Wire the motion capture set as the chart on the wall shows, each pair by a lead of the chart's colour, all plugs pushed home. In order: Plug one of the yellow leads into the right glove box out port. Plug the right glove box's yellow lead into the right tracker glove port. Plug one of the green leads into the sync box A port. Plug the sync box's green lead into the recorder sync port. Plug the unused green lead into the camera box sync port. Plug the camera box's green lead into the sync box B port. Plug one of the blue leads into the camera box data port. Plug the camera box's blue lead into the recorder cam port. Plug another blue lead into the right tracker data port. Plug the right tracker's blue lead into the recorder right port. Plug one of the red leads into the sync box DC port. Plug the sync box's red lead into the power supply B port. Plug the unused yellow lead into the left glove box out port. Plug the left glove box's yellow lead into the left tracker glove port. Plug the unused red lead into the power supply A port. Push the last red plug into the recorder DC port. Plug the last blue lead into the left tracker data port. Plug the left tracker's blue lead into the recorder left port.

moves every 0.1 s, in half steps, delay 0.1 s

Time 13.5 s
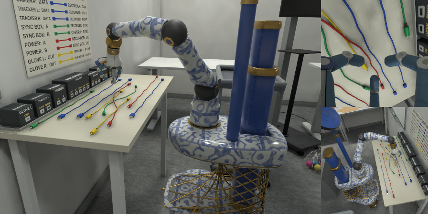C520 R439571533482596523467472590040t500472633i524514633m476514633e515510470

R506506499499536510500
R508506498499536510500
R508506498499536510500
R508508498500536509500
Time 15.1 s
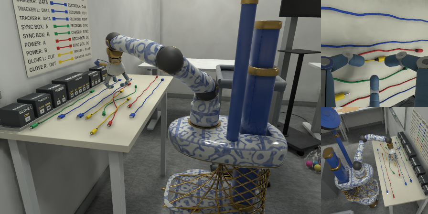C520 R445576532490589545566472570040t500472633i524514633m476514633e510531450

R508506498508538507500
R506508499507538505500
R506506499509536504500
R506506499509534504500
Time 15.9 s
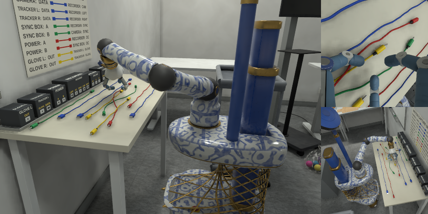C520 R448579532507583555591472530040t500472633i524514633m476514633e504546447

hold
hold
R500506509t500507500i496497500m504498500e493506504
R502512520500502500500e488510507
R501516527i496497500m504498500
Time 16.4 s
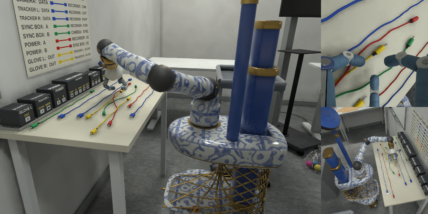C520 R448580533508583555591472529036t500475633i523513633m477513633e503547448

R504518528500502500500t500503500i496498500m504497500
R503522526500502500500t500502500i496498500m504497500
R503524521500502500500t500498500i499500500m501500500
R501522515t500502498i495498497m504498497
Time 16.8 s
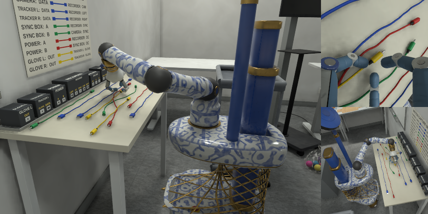C520 R449584539509583555592472528025t500480633i518510633m482510633e500548450

R501518506t500501500i499499500m502499500
Rt500502499i497498499m503498499
Rt500504498i494497497m506496497
Rt500501501i500500501m500500501
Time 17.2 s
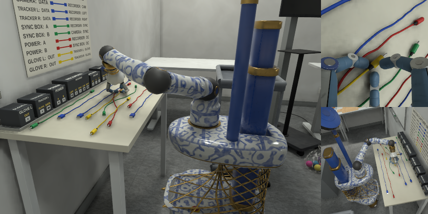C520 R449586540509583555592472528021t500481632i516509632m484509632e499549450

Rt500500501
hold
Rt500499501i502501501m498501501
hold
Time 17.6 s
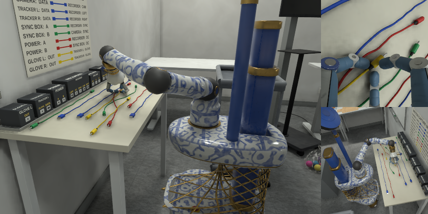C520 R449587540509583555592472528020t500482632i516509632m484509633e500549450

Rt500499501
Rt500502501i498499500m503499500
R501504502t500505501i496498500m504498500
Rt500505500m504498500
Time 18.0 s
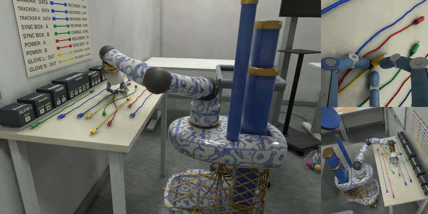C520 R449587540509583555592472528020t500482633i515509633m485509633e500549450

R501504502t500505500i496497500m504497500
R500506500t500504500i496497500m504497500
Rt500504500i496497500m504497500
R503506501t500504500i499500500m505498500
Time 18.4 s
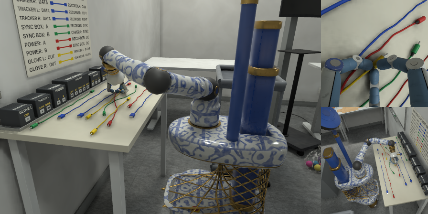C520 R448587540508583555592473528009t500488632i512506633m489506633e499549450

Rt500500499m501500499
Rt500503498i494498497m505497497
Rt500504497i493496496m506497495
Rt500504498
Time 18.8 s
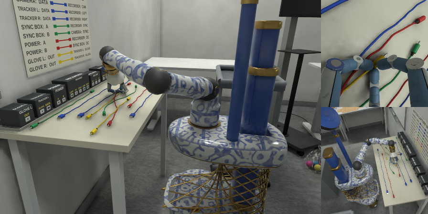C520 R449587540509583555592472528008t500489632i512507632m490506633e500550450

R501498502
R501490502
R501482502m506496496
R500474500t500504497i496498499m506496496
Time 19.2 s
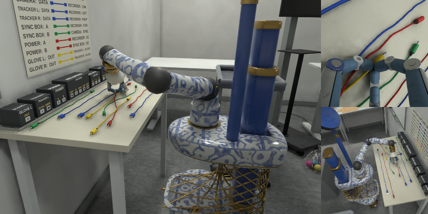C520 R449586540509583555592472528003t500490633i507504630m491506632e500549450

R500466500t500505497i497499499m506495496
R500464500
R501476502m507495495
Ri497499499
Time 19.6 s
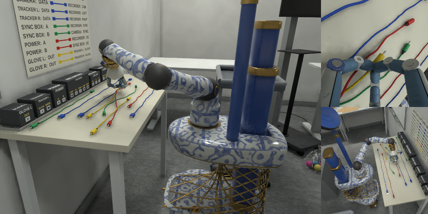C520 R449579540509583555592472528002t500490632i506503630m492506633e500545451

R500498500
hold
hold
hold
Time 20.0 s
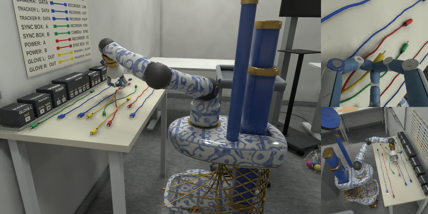C520 R449579540509583555592472528001t500490633i505503630m492506633e500545451

R499486519500492500500e495494507
R500470541500484500500
R502456565503474501500
R501448577503468501500
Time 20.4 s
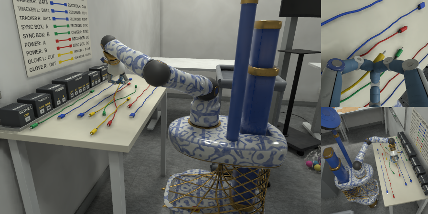C520 R448575546505583555590472534001t500490633i505503630m492506633e499543453

R501450586505464502500t500505497i497498498
R503460589505462502500t500506496i496498497m508494494
R503472589505460502500t500507496i495497497m509493493
R503480589504460503500t500507495i494497496e509440554
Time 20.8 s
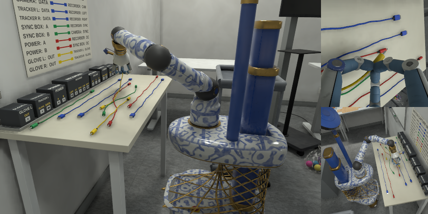C520 R448565564490582557578471556001t500490633i505503630m492506633e500531461

R503486589505462502500m510493492e512440560
R503490589506462503500e518434570
R505494588505460504500e525430580
R505498588505460504500
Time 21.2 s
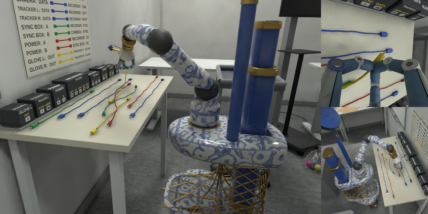C520 R448563582474580554560470574001t500490633i505503630m492506633e502518474

R505500588505462504500
R502502588505462504500
R502502588503460505500
R501504589503460505500
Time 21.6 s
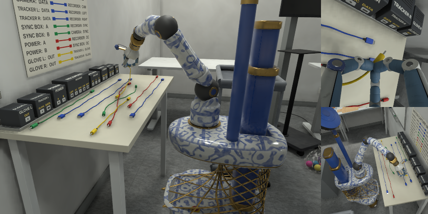C520 R449563600459578547539468587001t500490633i505503630m492506633e507505495

R501506589503460505500e509492612
R501512589503460505500e494512610
R499524590503460505500
R495534591504462507500
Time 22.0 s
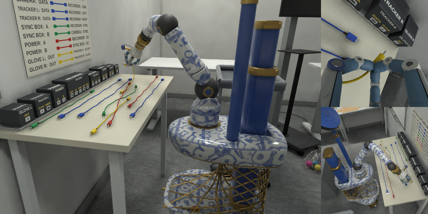C520 R448566621445577533511468594001t500490633i505503630m492506633e508505524

R491546587503464505500
R491554580501466506500
R492552564500472504500
R494538544500480504500
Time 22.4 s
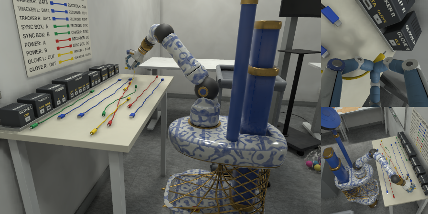C520 R447575636437575521492467594001t500490633i505503630m492506633e506513542

R496522523
Rt500506496i495498497m508494493
Ri497498498m507494494
hold
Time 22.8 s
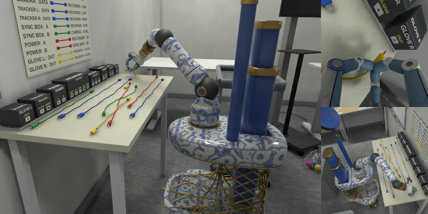C520 R446579640435574517487467593001t500490633i505503630m492506633e506520551

hold
R484500504501498502500
R471502509501496502500
R466506512500494500500
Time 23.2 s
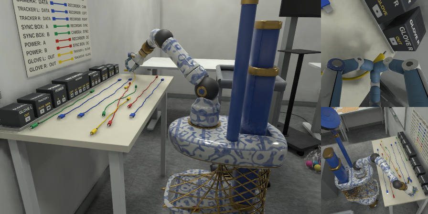C520 R443579640434573516486466593001t500490633i505503630m492506633e505522552

R467506511
R469506510501496502500
R475506509501498502500
R484504509
